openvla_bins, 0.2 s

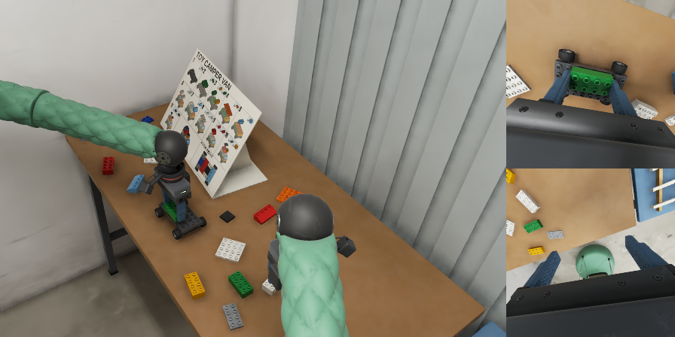R 67 240 861, -5 76 65, 46 59 -66, 110. L -214 110 1296, -5 76 64, -61 -54 59, 62. Base. Camera 993, 5 -76 -65

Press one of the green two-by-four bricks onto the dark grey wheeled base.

128 128 128 128 128 128 255 128 130 130 128 128 128 122 128 128 128
